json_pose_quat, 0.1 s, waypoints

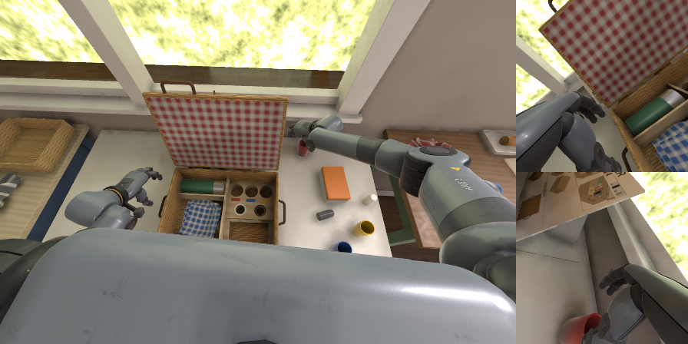R 669 -132 876, 16 -12 -98, 63 78 0, 76, tips 17 0 124, 28 93 125, 6 93 125, -13 40 66. L 323 393 980, 10 0 -99, -99 -5 -10, 76, tips 17 -1 123, 28 -92 125, 6 -93 124, -17 -93 121. Base. Head 6 63. Camera 113 6 1599, 45 5 -89, 10 -99 0
{"right": {"position": [0.669, -0.132, 0.876], "rotation": [0.096, 0.331, 0.938, -0.032], "gripper": 0.076, "thumb": [0.017, 0.000, 0.124], "index": [0.028, 0.093, 0.125], "middle": [0.006, 0.093, 0.125], "ring": [-0.013, 0.040, 0.066]}, "left": {"position": [0.323, 0.393, 0.980], "rotation": [0.035, -0.722, 0.690, -0.037], "gripper": 0.076, "thumb": [0.017, -0.001, 0.123], "index": [0.028, -0.092, 0.125], "middle": [0.006, -0.093, 0.124], "ring": [-0.017, -0.093, 0.121]}, "base": [0.000, 0.000, 0.000], "head": [0.101, 1.098]}

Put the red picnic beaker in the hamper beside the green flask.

{"right": {"position": [0.675, -0.157, 0.870], "rotation": [0.093, 0.332, 0.938, -0.034]}, "left": {"position": [0.323, 0.393, 0.979], "ring": [-0.017, -0.094, 0.121]}, "head": [0.088, 1.095]}
